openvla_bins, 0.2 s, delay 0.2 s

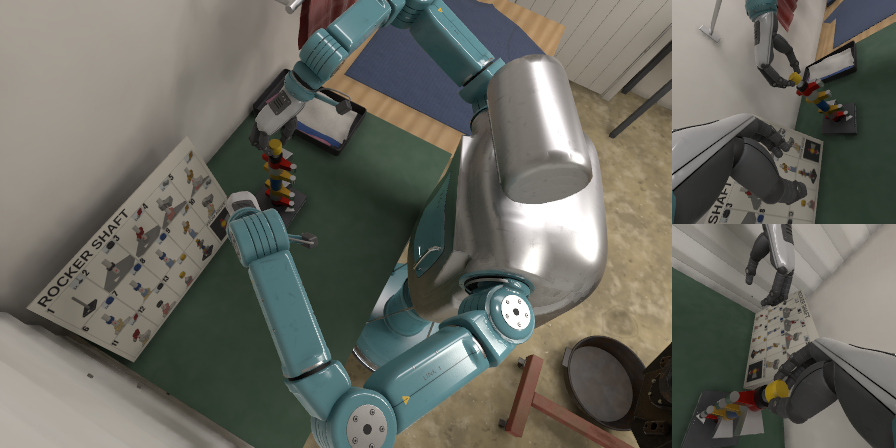R -130 -168 880, -14 40 90, -84 43 -33, 21, tips 12 27 124, 23 63 126, 3 63 125. L -174 14 779, -24 46 86, 33 87 -37, 49, tips 15 -14 125, 21 -79 126, 5 -79 125. Base. Camera 1012, 11 -43 -90

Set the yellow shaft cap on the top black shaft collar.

128 129 131 128 128 128 16 128 128 128 128 128 128 128 128 128 128 128 128 128 128 128 132 128 128 128 128 128 128 128 128 128 128 128 128
